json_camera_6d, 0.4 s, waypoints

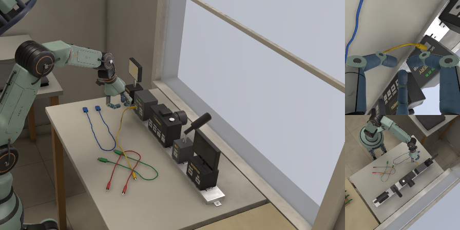R -223 -46 1892, 27 70 67, 84 -51 19, 21, tips 0 -19 133, 16 10 133, -16 10 133. Base. Camera 1071, 10 -85 -53
{"arm": {"position": [-0.223, -0.046, 1.892], "rotation": [-0.471, -0.509, 0.721, 0.841, -0.505, 0.192], "gripper": 0.021, "thumb": [0.000, -0.019, 0.133], "index": [0.016, 0.010, 0.133], "middle": [-0.016, 0.010, 0.133]}, "base": [0.000, 0.000, 0.000]}

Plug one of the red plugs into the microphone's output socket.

{"arm": {"position": [-0.210, -0.002, 1.814], "rotation": [-0.025, -0.647, 0.762, 0.972, -0.194, -0.132], "gripper": 0.021, "thumb": [0.000, -0.018, 0.133], "index": [0.016, 0.010, 0.133], "middle": [-0.016, 0.010, 0.133]}, "base": [0.000, 0.000, 0.000]}
